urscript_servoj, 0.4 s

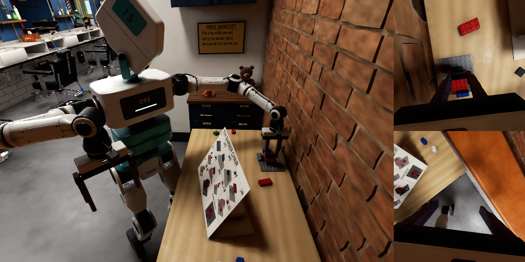R joints 115 55 -99 108 -72 97 -127, 420 -260 318, 0 0 -100, 0 -100 0, 128. L joints 72 70 -88 72 89 -74 -40, 454 540 74, 0 0 -100, -65 -76 0, 46. Torso joints 348. Base. Camera 944 -321 819, -68 50 -53, 62 79 -5
servoj([2.0157, 0.9673, -1.7237, 1.8865, -1.2648, 1.6969, -2.2212]) # right
rq_move(0) # right
servoj([1.2545, 1.2303, -1.5325, 1.2510, 1.5557, -1.2944, -0.6932]) # left
rq_move(163) # left
set_torso([0.348])
set_base([0.000, 0.000, 0.0000])

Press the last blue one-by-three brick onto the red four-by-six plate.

servoj([1.2454, 1.2250, -1.5335, 1.2412, 1.5568, -1.2832, -0.6987]) # left
rq_move(183) # left
set_base([0.000, 0.000, -0.0001])
